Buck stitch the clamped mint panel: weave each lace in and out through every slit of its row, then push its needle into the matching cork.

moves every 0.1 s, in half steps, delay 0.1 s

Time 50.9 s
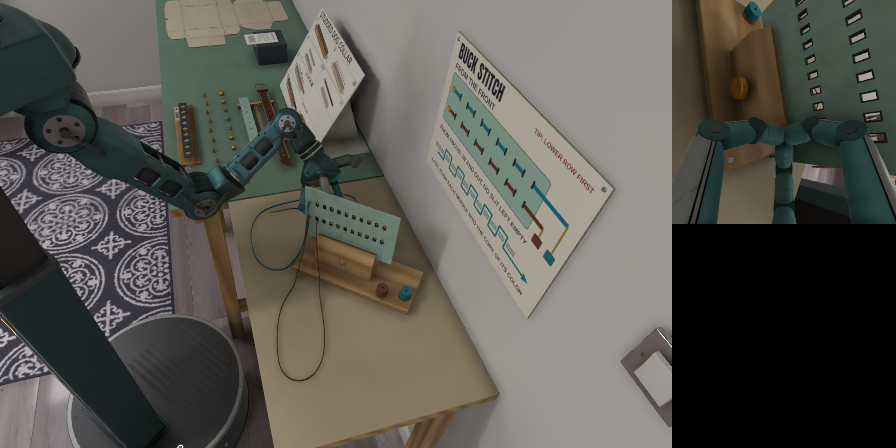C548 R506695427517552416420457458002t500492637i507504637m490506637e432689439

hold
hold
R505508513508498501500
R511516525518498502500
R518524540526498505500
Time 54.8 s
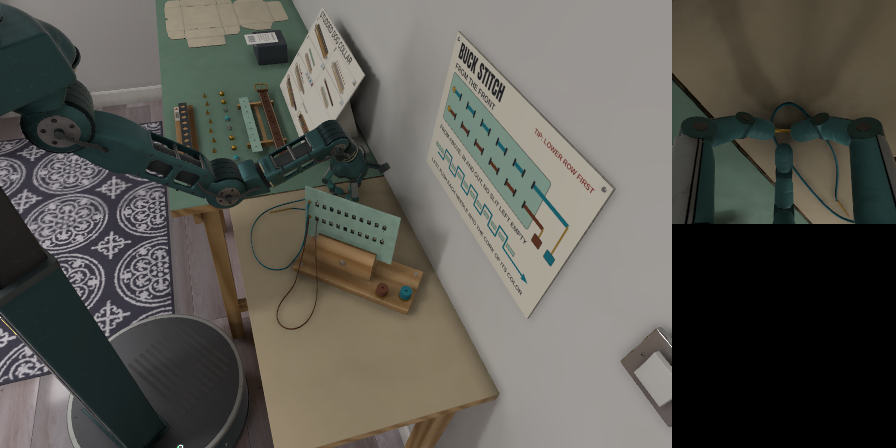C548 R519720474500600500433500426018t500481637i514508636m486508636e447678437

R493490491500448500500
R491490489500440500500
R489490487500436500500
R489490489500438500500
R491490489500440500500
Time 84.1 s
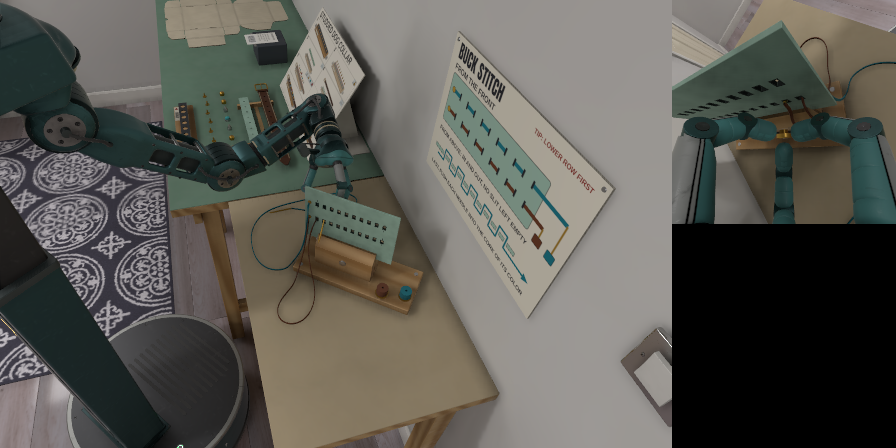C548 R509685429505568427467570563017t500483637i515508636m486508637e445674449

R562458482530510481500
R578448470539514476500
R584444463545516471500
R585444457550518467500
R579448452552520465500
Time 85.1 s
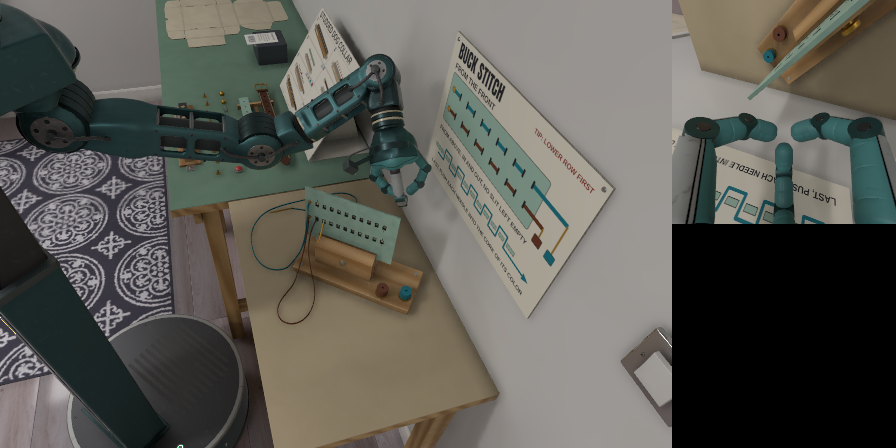C548 R545663414533593487515509599017t500483636i515508636m486508637e471641429

R539494458553524473500
R532502459555526478500
R526508463554528482500
R520514466556530484500
R513518469556530486500
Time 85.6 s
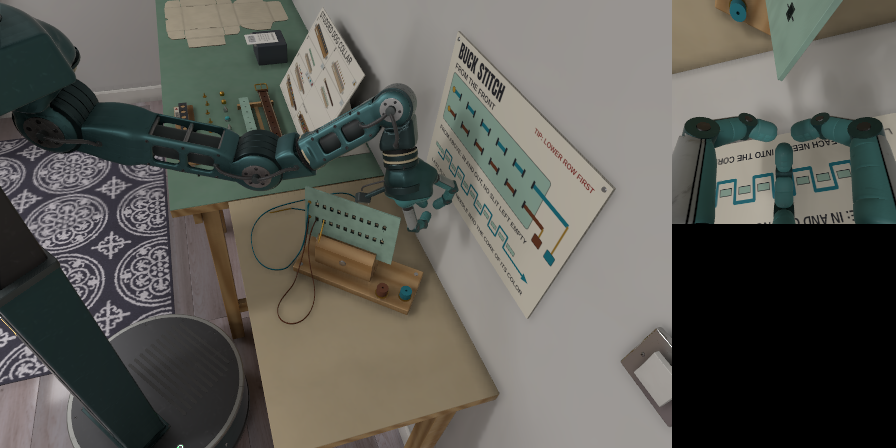C548 R556662404554581520534457583017t500483636i515508636m486508637e473639410

R507520471555530490500
R501524472555532492500
R497528474555532496500
R491528475556532500500
R486530476556532502500
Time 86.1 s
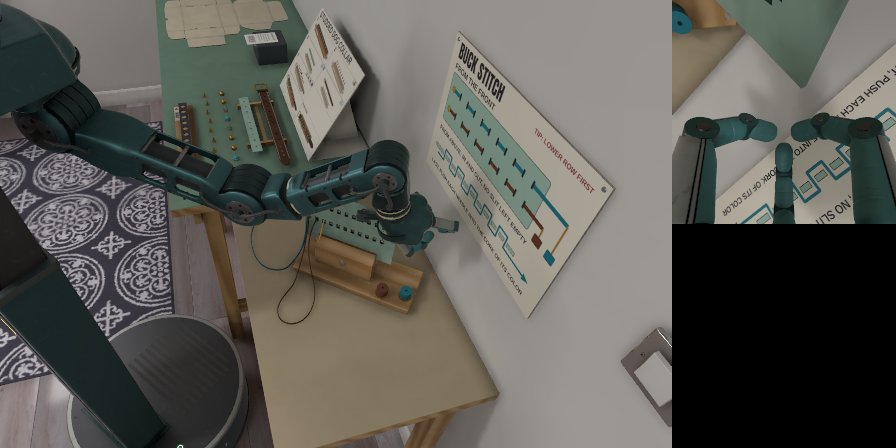C548 R558667397570560538547421539017t500483636i515508636m486508637e469647395

R480532478556530506500
R476534481555530508500
R474534483555530512500
R469534485555530514500
R465534486555528516500
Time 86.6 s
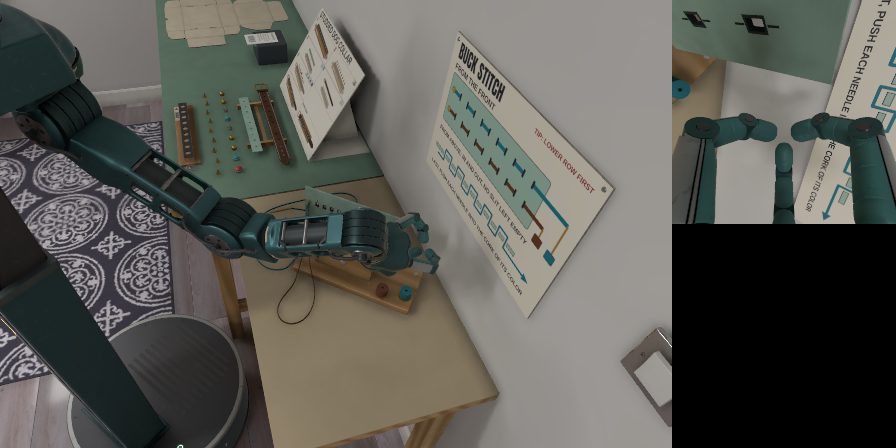C548 R553675391579544542556419481017t500483636i515508636m486508637e460659386

R461536490556526520500
R458534494556524522500
R456534497554522524500
R454534501554520526500
R449532507553518528500
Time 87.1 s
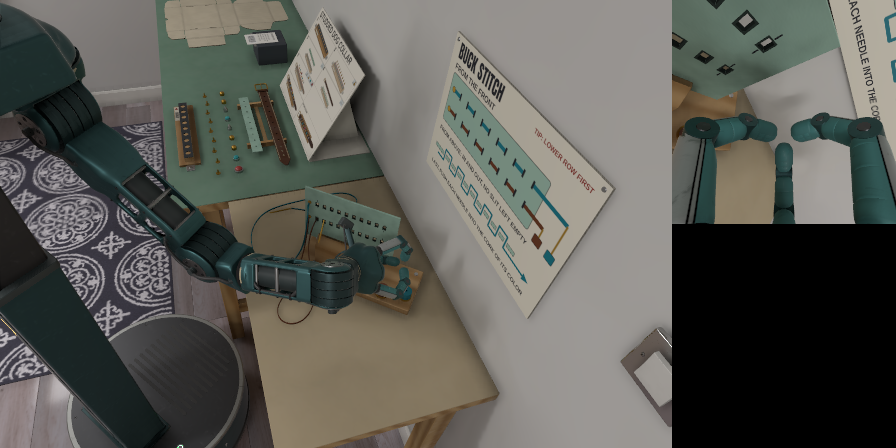C548 R543684389582538543557453433017t500483636i515508636m486508637e450671382

R447528510553514530500
R444526514555512534500
R442524518553508536500
R439522522553504536500
R437516525550500538500
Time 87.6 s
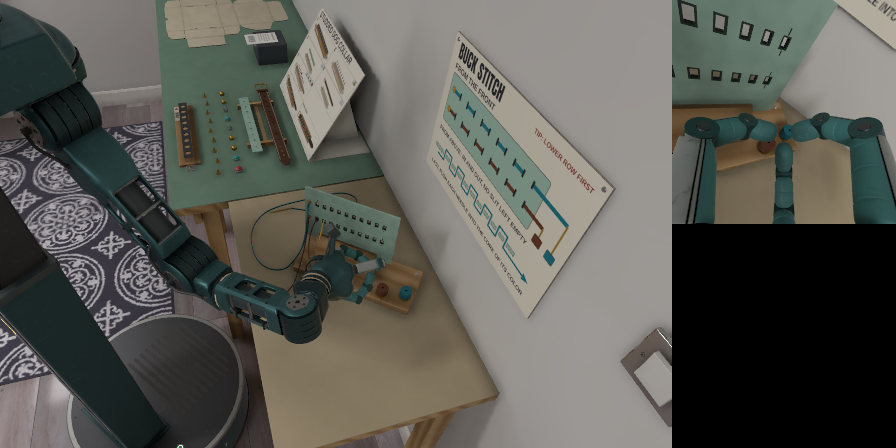C548 R528692392577539551552509415017t500483636i515508636m486508637e439682383

R435510529550496541500
R434504531546492543500
R434500533542488541500
R441496530536486538500
R449494525529484533500
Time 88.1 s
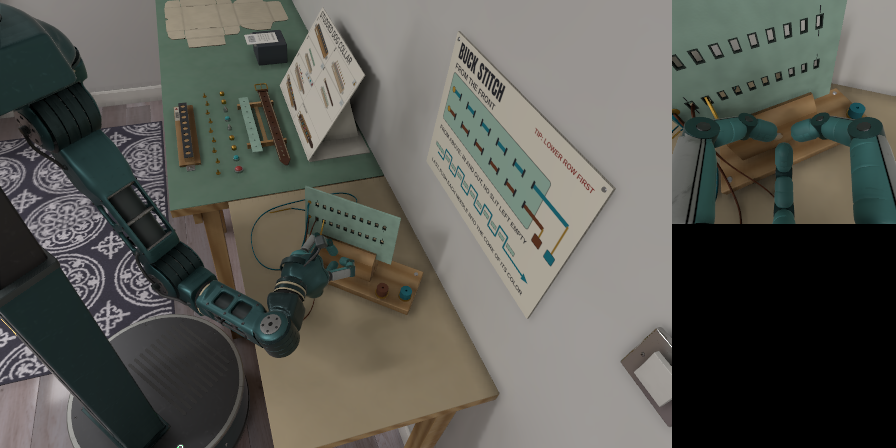C548 R511694400559539571541561432017t500483636i515508636m486508637e430689386

R462492520522486524500
R472494513514490518500
R483496508509494511500
R494498503504496504500
hold
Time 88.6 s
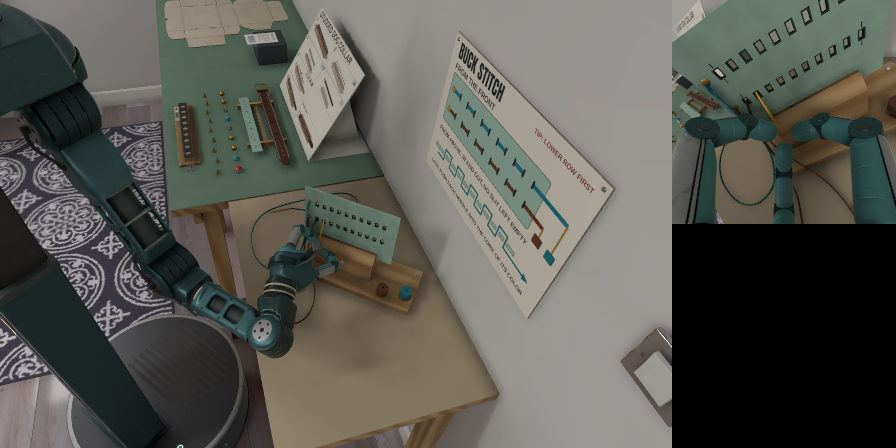C548 R501692405544536583532580449017t500483636i515508636m486508637e428691387

hold
hold
R502498504502504504500
R505498507503510506500
R507498511503514510500
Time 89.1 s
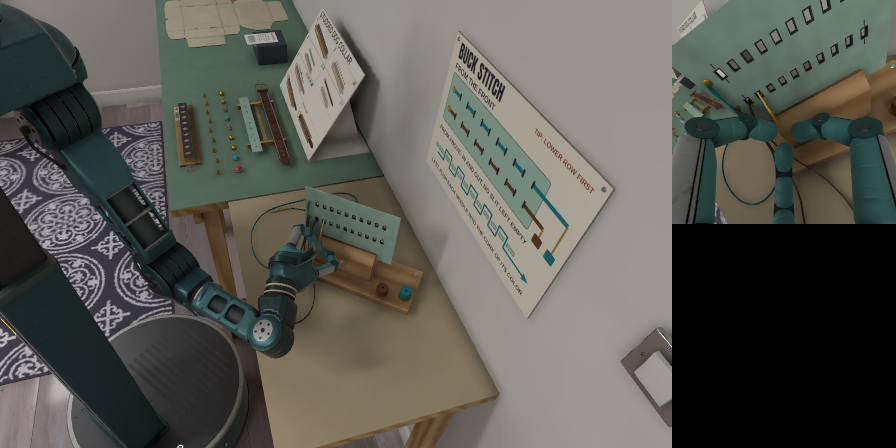C548 R501692406543536583531580449017t500483636i515508636m486508637e428691387

R507496513504518515500
R505494513506522519500
R505494513506526521500
R501492512506526523500
R497492510507526525500
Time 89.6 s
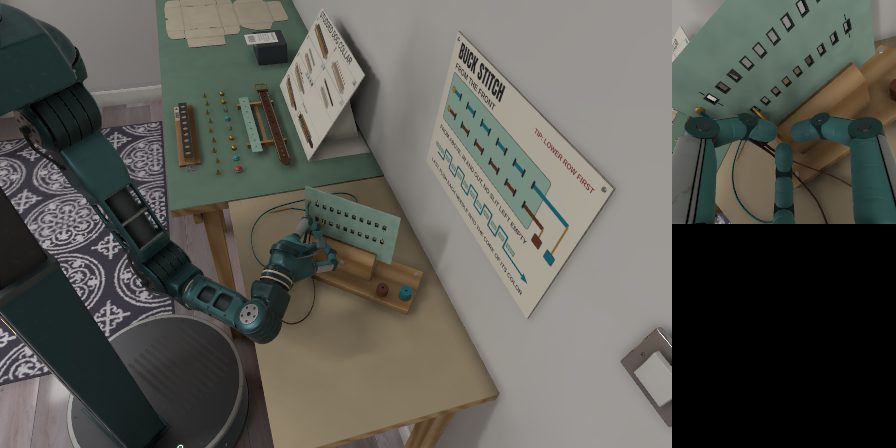C548 R503691408552540576509585449017t500483636i515508636m486508637e421696393

R495492508507526525500
R493494507505526525500
R491496505505524525500
R491496505505524525500
R492496503505526525500
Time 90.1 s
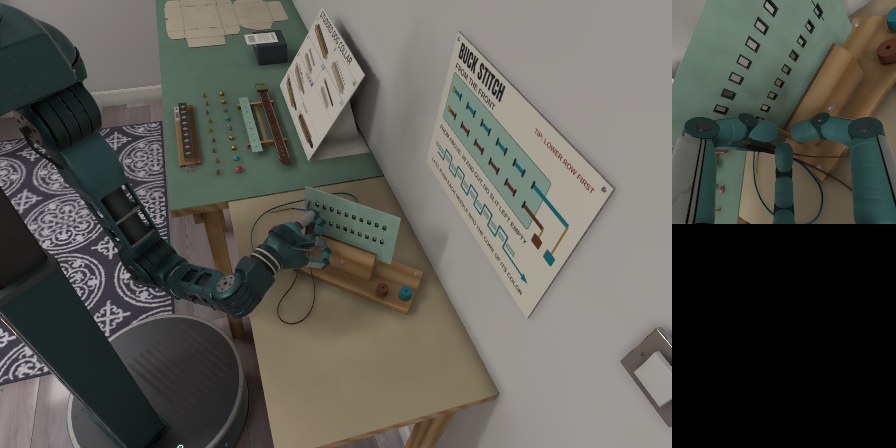C548 R501690410558549565477587455017t500483636i515508636m486508637e413700399

R492498503506526523500
R493498505506526521500
R495498506504524519500
R495500506504522515500
R498500504505518511500
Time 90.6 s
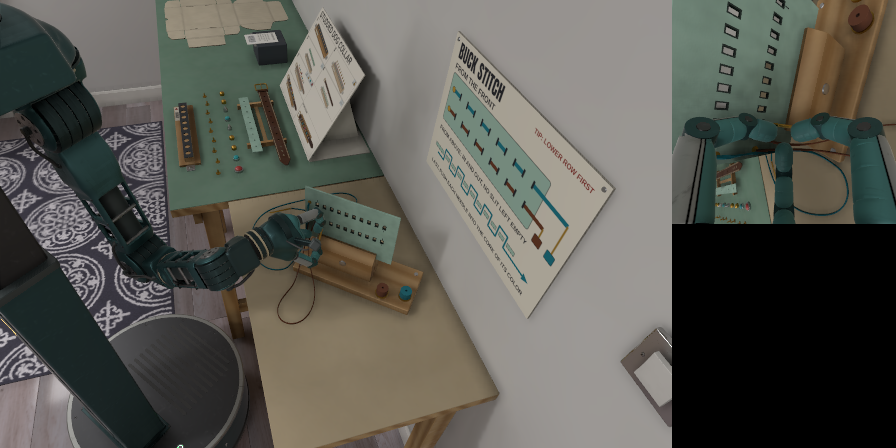C548 R500689411561558554451581468017t500483636i515508636m486508637e407702404

R508500499503510506500
R517500496502504502500
R520508502
R517514512
R506514517
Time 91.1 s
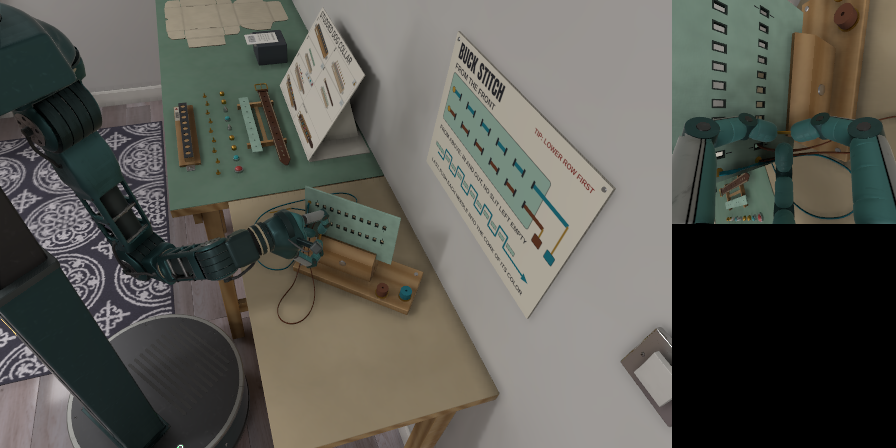C548 R502690411562560550444579475017t500483636i515508636m486508637e407702405

R496512516
R501512514
R507512511
R507508507
hold
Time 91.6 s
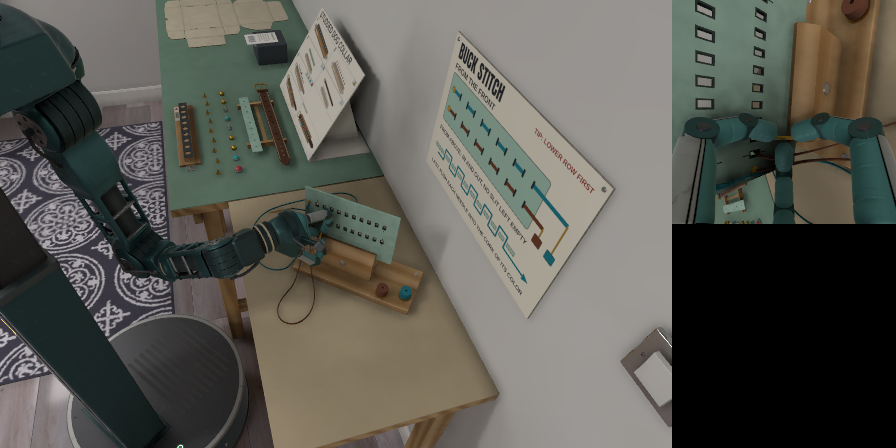C548 R504693415562560550444579475017t500483636i515508636m486508637e405703407

hold
hold
hold
hold
hold
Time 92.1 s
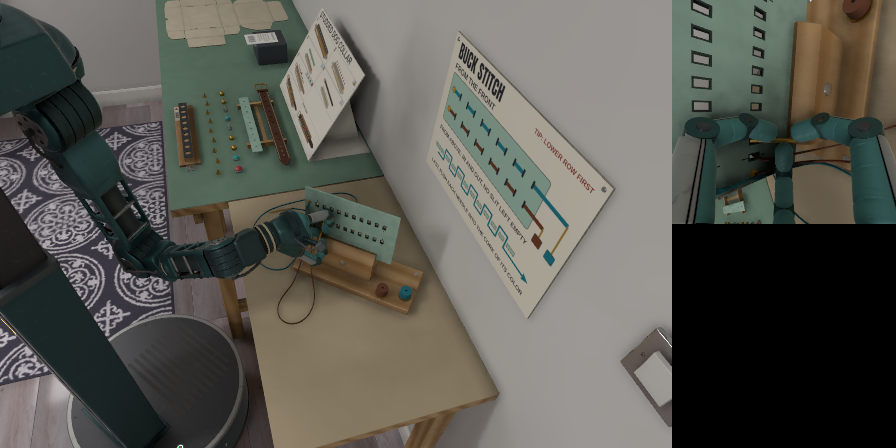C548 R504694415562560550444579475017t500484636i515508636m486508637e405703407

hold
hold
Rt500504500i496498500m504498499
Rm505497499
Rt500504500i496498500m504497500
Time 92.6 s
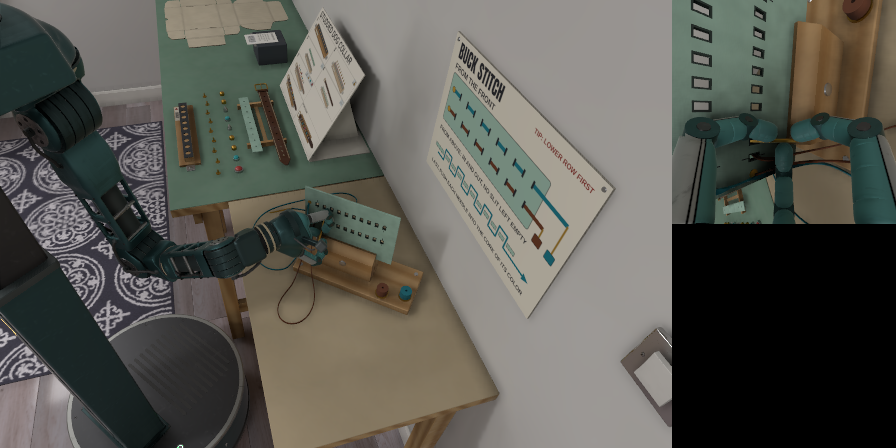C548 R504694415562560550444579475015t500484636i514508636m487508637e405703407

Rt500504500i496498500m504498500
Rt500504500i496498500m504498500
Rt500504500i496497500m501500500
Rt500504500i495497499
Rt500505500i495497499m500500499
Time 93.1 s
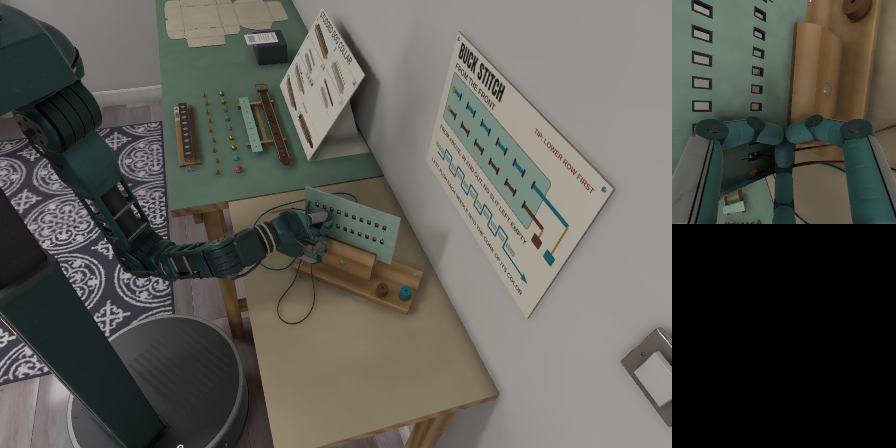C548 R504693415562560550444579475004t500491637i510505637m491505637e405703407

Rt500505500i495497499
Rt500506499i494497499
Rt500507498i494496498
Rt500504498i495497497
Rt500506495i491495492m507496495
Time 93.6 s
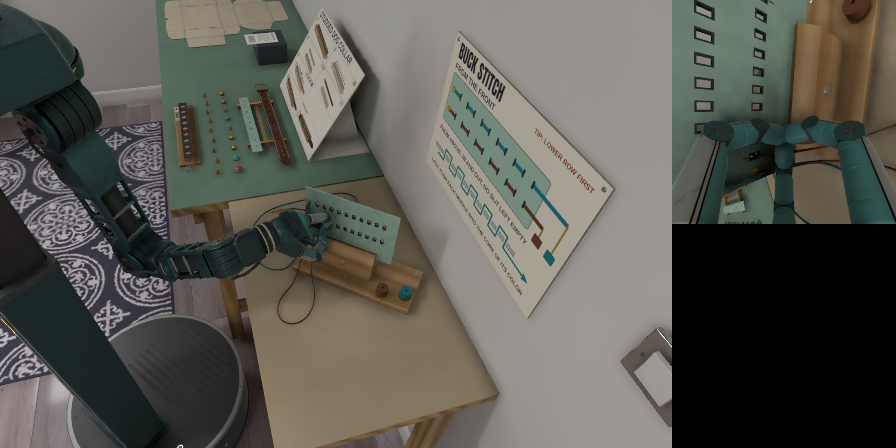C548 R504693415562560550444579475001t500494639i507504639m489506637e405703407

Rt500511491i485491486m514492490
Rt500515487i480489480m518489484
Ri481489481
R500506498
R495514487
R495520475498502502500
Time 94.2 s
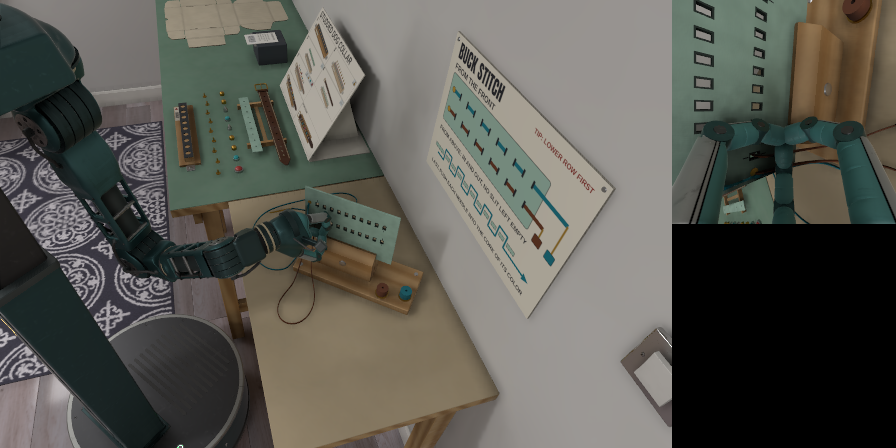C548 R504693415562560550444579475000t500494638i506503638m490506637e405703407

R498520466497504506500t500514489i482490483m517490486
R505520456495506512500t500511491i486492487m514492489
R512524441492510519500
R518530425487516527500
R522538408484520535500
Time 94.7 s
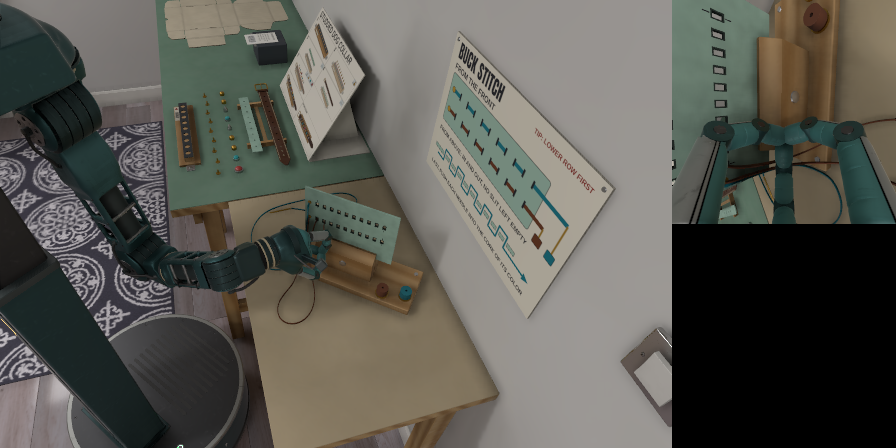C548 R504699404559567545436573475000t500494637i506503638m490506637e408702404

R523540396482524540500t500512491i485491486m514492488
R522540388481528544500
R518538387479530548500t500513490i483490485m515491487
R516536389479530550500t500514489i482490483m517490485
R511532399479528546500t500515488i481489482m518490484
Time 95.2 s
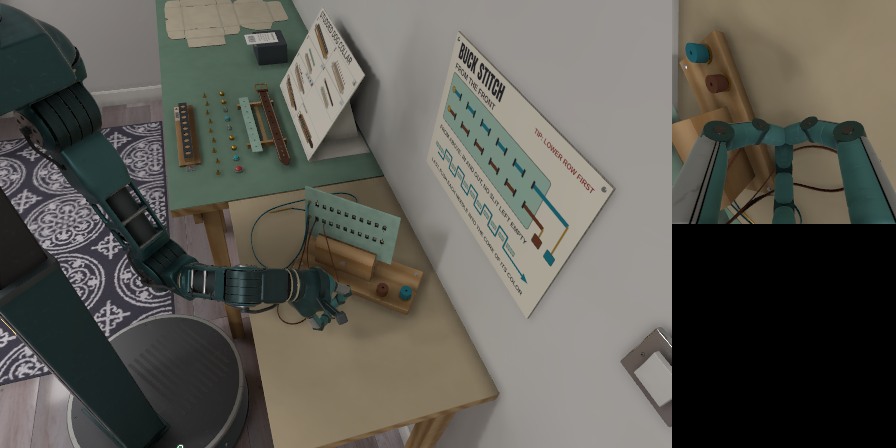C548 R509711376536591522410540483000t500495637i506503638m490506637e423695393

R503526414479526542500
R499520430482522536500
R497514449485516527500
R495512473490510517500t500514489i482490483m517490485
R493514507495506510500t500513490i484490485m515491487
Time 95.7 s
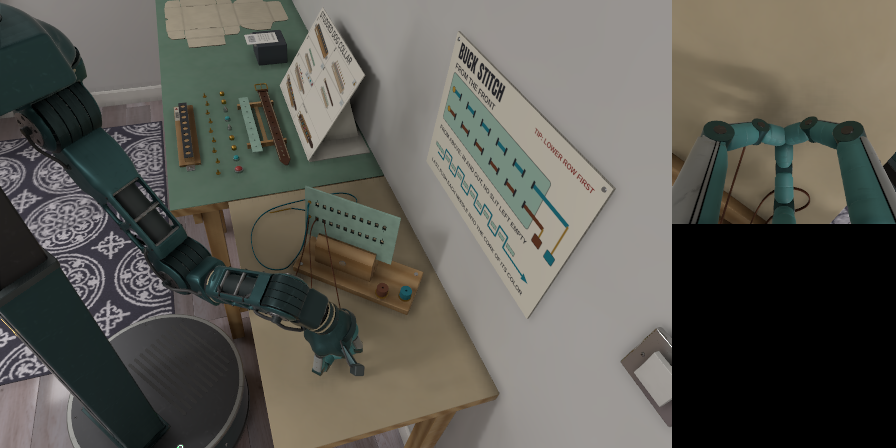C548 R509718354504600503400504501000t500495637i506503638m491505637e437684385

R493518525t500511492i486492488m513493489
R496522522498500500500
R497522510
R500512502i486492487
hold
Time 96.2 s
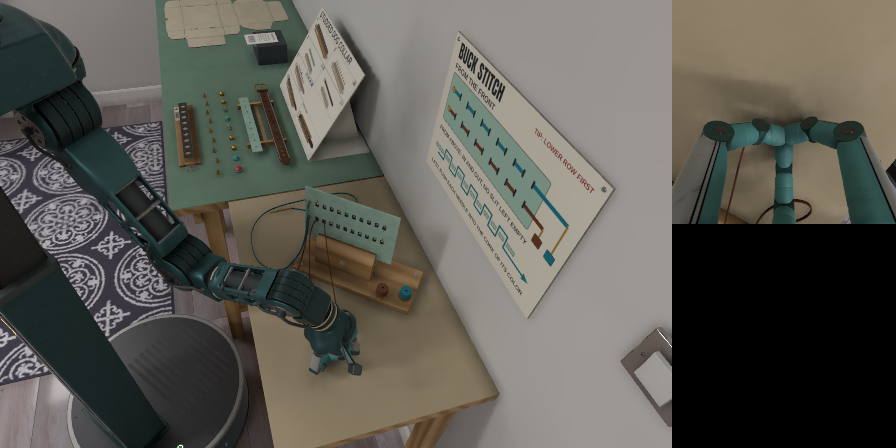C548 R508722357500600500400500503000t500495637i506503638m491505637e436686388

hold
Rt500512490i484491485m515492487
Rt500514490i483490484m516491486
Rt500515488i481489482m517490484
Rt500513489i482490483m516491485
Rt500506493i490494489m510494490
Rt500495498i502501496m500500497
Rt500489500i508505499m496503499
Rt500490501m495503501
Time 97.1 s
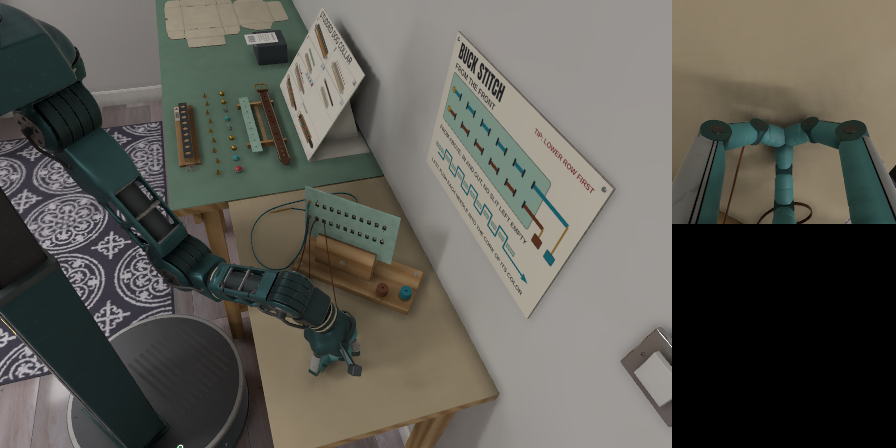C548 R508723357500600500400500503002t500492635i507504636m490506635e436686388

R500500500t500493501i506504501
Rt500498500
hold
R500496500500498500500
R500484502500496500500
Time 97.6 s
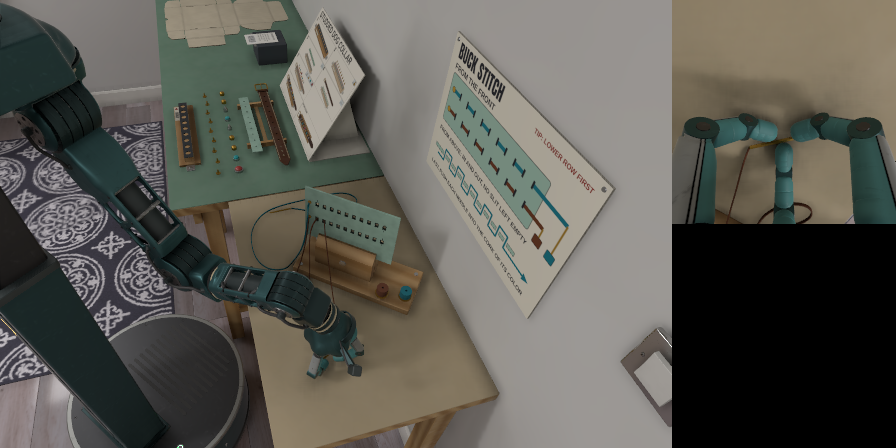C548 R508723356500600500400500503016t500483636i514508636m486508637e436686388

R500478502500490500500
R502482502500478500500
R502490504500464500500
R501492506500452500500
R501490506500442500500
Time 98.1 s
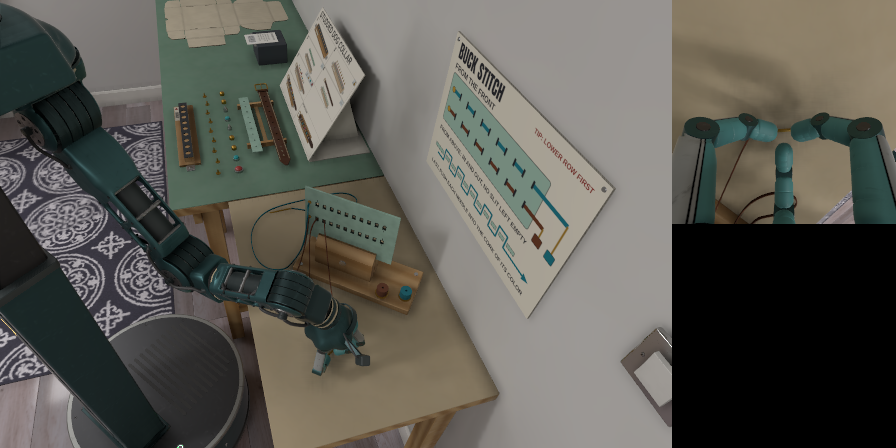C548 R508719357500600500402500482017t500483636i515508636m486508637e437685386

R503490508500438500500
R503490508500438500500
R501490508502438500500
R501490508502442500500
R501492506500452500500
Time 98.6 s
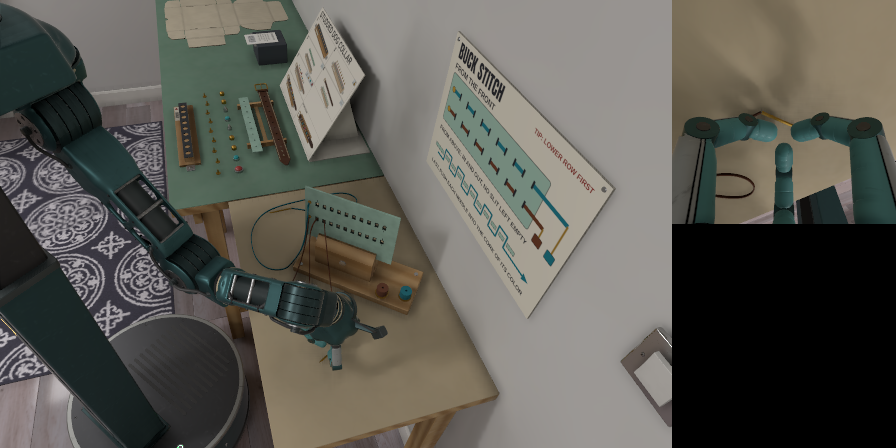C548 R508716360500600500427500432017t500483636i515508636m486508637e441679382

R502494504500464500500
R502496504502474500500
R502496502502484500500
R500498502500492500500
hold
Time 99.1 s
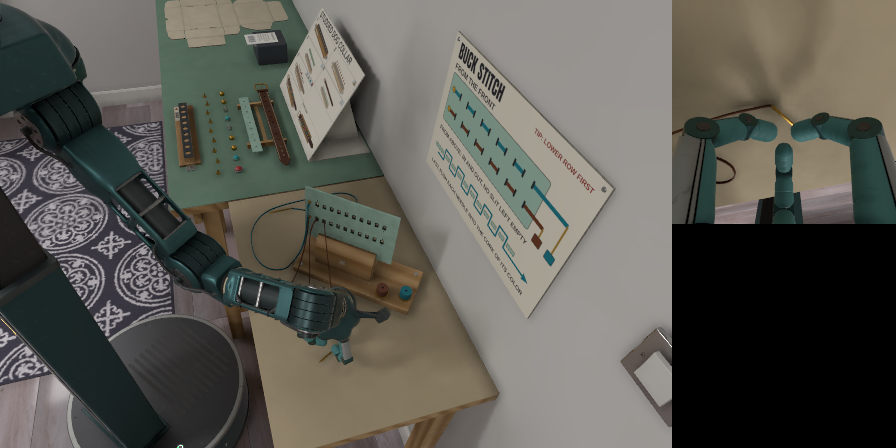C548 R509715361500600500447501415017t500483636i515508636m486508637e445674379

hold
hold
R500504500500496500500
R500508500500490500500
R500510500500484500500
R500512500500480500500
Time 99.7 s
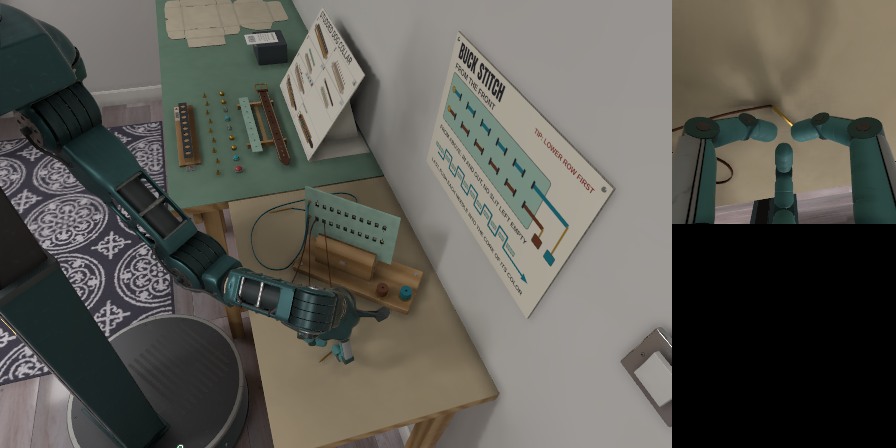C548 R509716361501600500451500413017t500483636i515508636m486508637e445674379

R502514500500478500500
R502514500500478500500
R500512500500482500500
R500512500500488500500
R500516500500494500500
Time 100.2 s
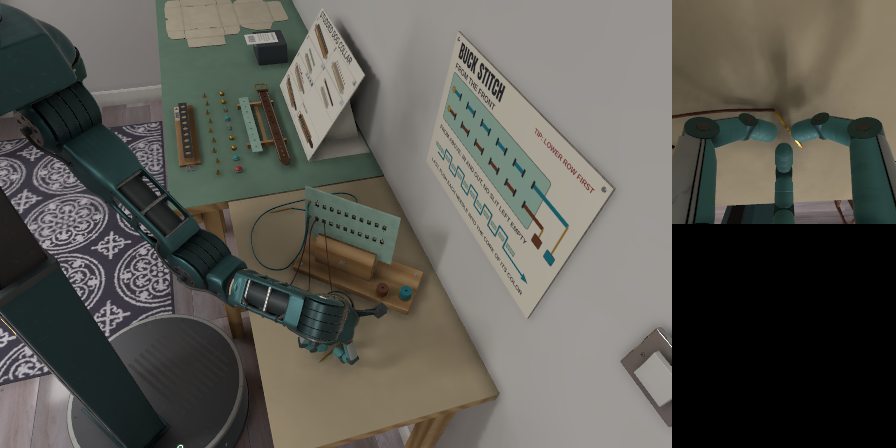C548 R509720361500600500468500405017t500483636i515508636m486508637e448671378

R502518502
R506512505
R509506509
R509504509
R507506507
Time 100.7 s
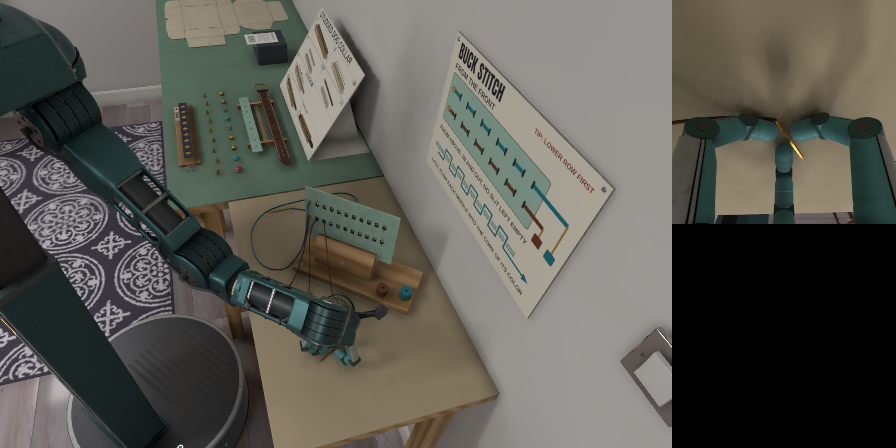C548 R510723362500600500471500404017t500483636i515508636m486508637e449670379

R504506504
hold
hold
Rt500505500i496498500m504498500
hold
Rt500505500i496498500
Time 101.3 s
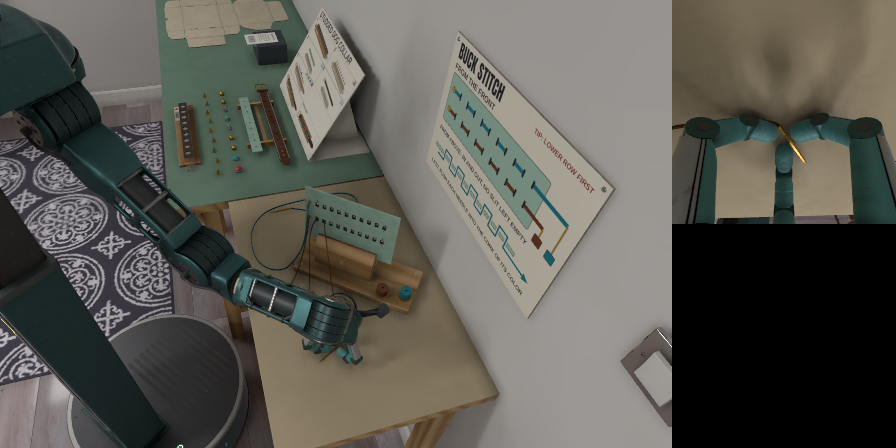C548 R511723362501600500470500404015t500485636i514508636m486508636e449670379

Rt500504501i496498501m504498501
Rt500504501i496498501
Rt500504501i496498501m504498501
Rt500505500i501500500m504497500
R500506500500500502500t500506499m505497499
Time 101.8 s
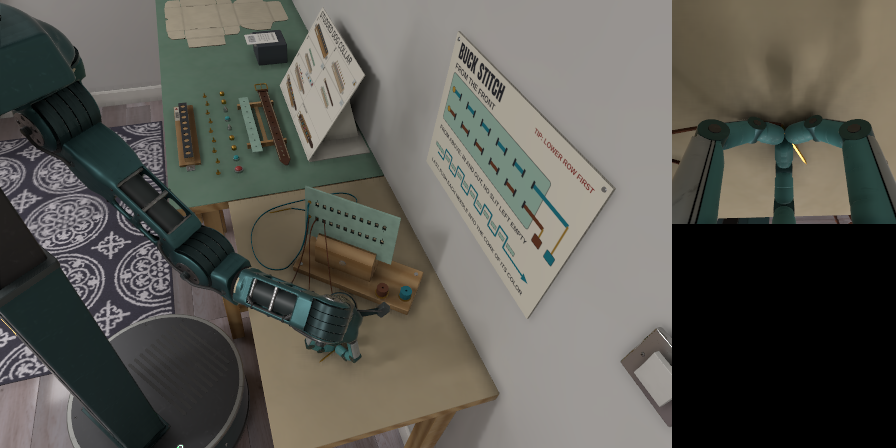C548 R511723363501600500471500404003t500491637i509505637m491505637e449670379

R500508500t500506499m505497499
Rt500506499m505497499
Rm505497499
Rm506497499
Rm506496498
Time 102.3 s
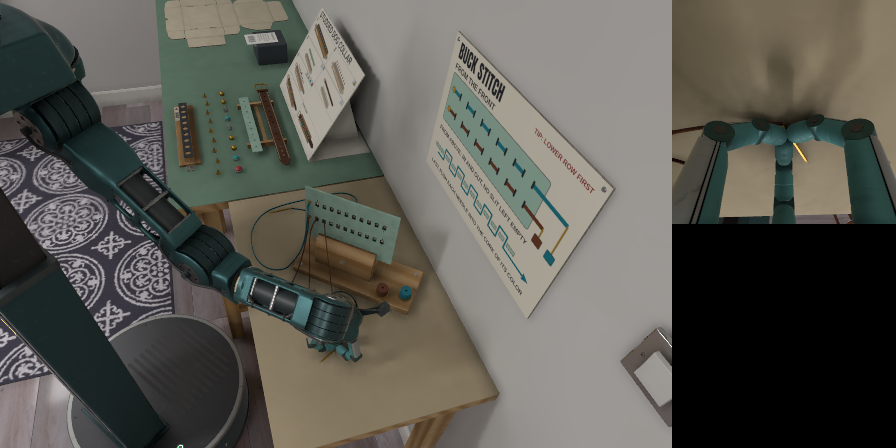C548 R511723363500600500471500404001t500494638i511506637m493504638e449669379

Rt500504496i496498497m505497496
R498510498t500509492i490494492m511493490
Rt500514489i484491487m517490485
R498500498t500516488i483490485m518489483
R498484498
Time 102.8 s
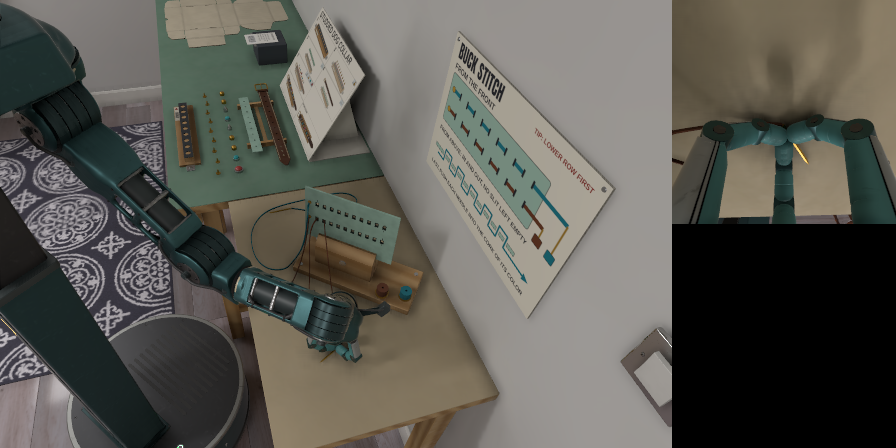C548 R511723363500600500471500404000t500494637i511506637m494504637e449670379

R503470492498500498500t500515488
R510462483497498494500
R516458467493496487500
R523450450490494481500
R529438433484494476500
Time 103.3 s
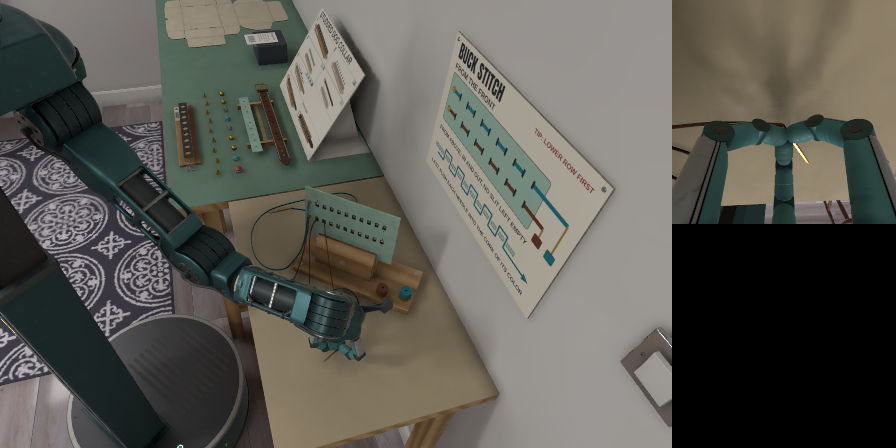C548 R513716359505600497472499404000t500495637i510506637m494504637e450668377

R531422419481492472500
R529414415477490469500
R523408414475490471500
R519404414475490471500
R515402415475492473500
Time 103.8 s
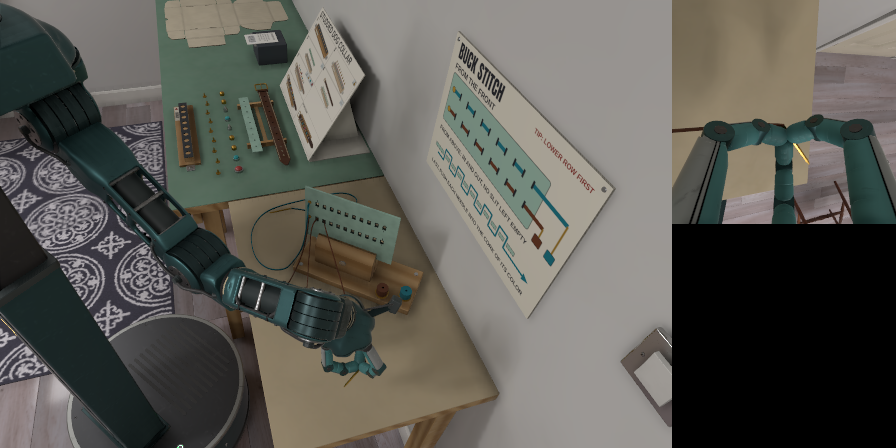C548 R521695338530593481478488403000t500495637i510506637m494504637e450660369

R511400419473492473500
R504398422471492475500
R498396425470490477500
R494392427470490479500
R489392430468492479500
